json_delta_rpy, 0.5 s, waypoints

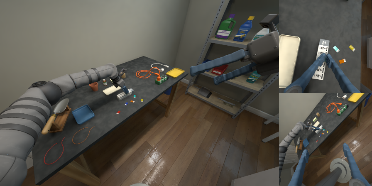R 420 -213 1255, 47 49 -73, 27 -87 -41, 124. L 725 152 910, 26 -30 -92, -71 -71 3, 0. Camera 104 5 1435, 76 5 -65, 6 -100 0

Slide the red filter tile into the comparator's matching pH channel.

{"right": {"position": {"x": -0.1, "y": 0.0, "z": 0.0}}, "left": {"position": {"x": 0.0, "y": 0.2, "z": 20.1}, "rotation": {"roll": 0.1, "pitch": -0.5, "yaw": -1.4}, "grip": 0.07}}
